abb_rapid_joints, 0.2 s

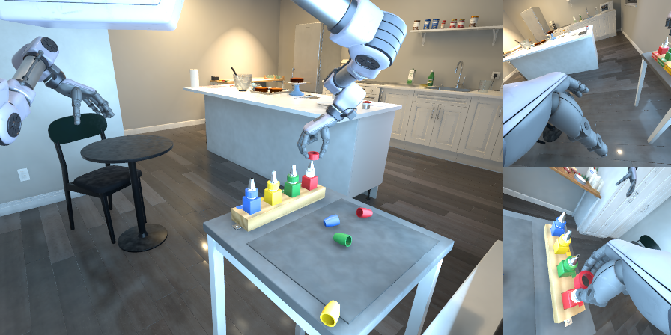R joints -15 62 84 103 -72 -95, 302 -524 1030, -1 1 -100, 23 97 0, 31, tips 15 23 124, 22 69 125, 5 70 125, -12 43 56, -28 40 51. L joints 9 12 114 48 -95 -16, 460 194 1146, -18 -26 -95, -77 64 -3, 96, tips 15 12 123, 26 -105 124, 5 -106 125, -16 -106 122, -40 -102 103. Torso joints 713. Base. Camera -582 -148 1347, 92 -17 -37, -18 -98 1
T_ROB_R: MoveAbsJ [-15.3,61.9,83.7,102.9,-71.5,-95.3], vmax, fine, tool0;
T_ROB_R: g_MoveTo 31.0;
T_ROB_R: Set_thumb [14.9,23.2,124.4];
T_ROB_R: Set_index [22.4,69.0,125.4];
T_ROB_R: Set_middle [5.0,69.5,125.1];
T_ROB_R: Set_ring [-11.8,42.6,55.6];
T_ROB_R: Set_little [-27.8,40.3,50.9];
T_ROB_L: MoveAbsJ [9.4,12.0,114.2,48.4,-94.8,-16.3], vmax, fine, tool0;
T_ROB_L: g_MoveTo 96.0;
T_ROB_L: Set_thumb [15.0,12.0,123.1];
T_ROB_L: Set_index [25.9,-105.4,124.4];
T_ROB_L: Set_middle [5.0,-106.2,125.3];
T_ROB_L: Set_ring [-16.1,-106.3,121.7];
T_ROB_L: Set_little [-39.7,-102.0,103.2];
Set_torso [712.9];
Set_base [0.0,0.0,0.0];

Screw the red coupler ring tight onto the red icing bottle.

T_ROB_R: MoveAbsJ [-10.2,59.0,80.4,99.4,-73.4,-93.2], vmax, fine, tool0;
T_ROB_R: g_MoveTo 16.1;
T_ROB_R: Set_thumb [16.9,44.0,119.2];
T_ROB_R: Set_index [21.5,58.6,122.6];
T_ROB_R: Set_middle [5.0,58.9,121.4];
T_ROB_R: Set_ring [-11.6,42.6,55.5];
T_ROB_R: Set_little [-27.4,39.6,51.3];
T_ROB_L: MoveAbsJ [9.4,12.0,114.2,48.5,-94.8,-16.3], vmax, fine, tool0;
